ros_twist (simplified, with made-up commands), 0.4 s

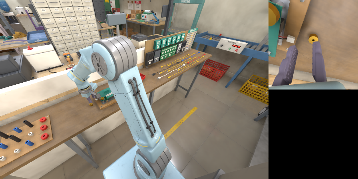R 511 110 63, 0 -1 -100, -61 79 -1, 28. Base. Camera 7 136 541, 60 -44 -67, -59 -81 0

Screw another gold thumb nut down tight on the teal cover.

twist: {linear: {x: 0.008, y: 0.027, z: -0.060}, angular: {x: 0.01, y: 0.03, z: 1.23}}
gripper: {position: 0.028}
cmd_vel: {linear: {x: 0.000, y: 0.000}, angular: {z: 0.000}}
